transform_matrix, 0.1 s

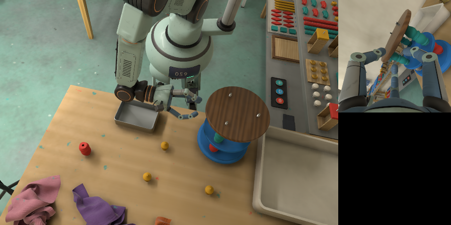R 369 -27 237, 35 94 -1, -1 -1 -100, 45, tips 0 -31 147, 27 15 146, -27 16 146. Base. Camera 828 -226 962, -51 12 -85, 13 99 6
matrix: 0.935 -0.012 0.354 0.369 -0.354 -0.007 0.935 -0.027 -0.009 -1.000 -0.010 0.237; gripper: 0.045; thumb: 0.000 -0.031 0.147; index: 0.027 0.015 0.146; middle: -0.027 0.016 0.146
base: 0.000 0.000 0.000

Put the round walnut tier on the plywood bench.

matrix: 0.935 -0.008 0.354 0.374 -0.354 0.002 0.935 -0.013 -0.008 -1.000 -0.001 0.237; gripper: 0.037; thumb: 0.000 -0.026 0.147; index: 0.023 0.013 0.146; middle: -0.024 0.014 0.146
